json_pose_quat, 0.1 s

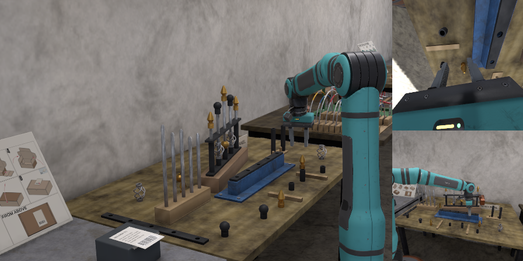R 521 -415 894, 2 -10 -99, 95 32 -1, 44. Base. Camera -493 1232 1410, 67 -70 -23, -73 -68 -3
{"arm": {"position": [0.521, -0.415, 0.894], "rotation": [0.038, 0.584, 0.810, -0.036], "gripper": 0.044}, "base": [0.000, 0.000, 0.000]}

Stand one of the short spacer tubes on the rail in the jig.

{"arm": {"position": [0.485, -0.474, 0.886], "rotation": [0.019, 0.563, 0.826, -0.023]}}
